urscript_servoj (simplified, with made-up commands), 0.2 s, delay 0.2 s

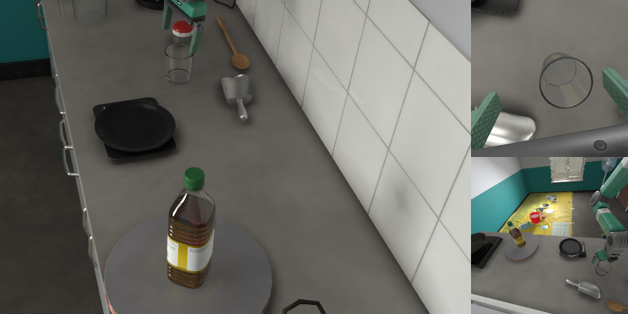R joints 42 27 -131 115 24 -103 162, 101 244 157, -4 -13 -99, -92 -38 9, 110. Torso joints 541. Base. Camera 1548 -139 1094, -69 28 -67, 30 95 8
servoj([0.7304, 0.4770, -2.2794, 2.0087, 0.4128, -1.8057, 2.8269])
rq_move(1)
set_torso([0.541])
set_base([0.000, 0.000, 0.0000])

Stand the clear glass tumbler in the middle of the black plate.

servoj([0.6039, 0.4244, -2.3348, 1.9482, 0.2604, -1.7913, 2.8383])
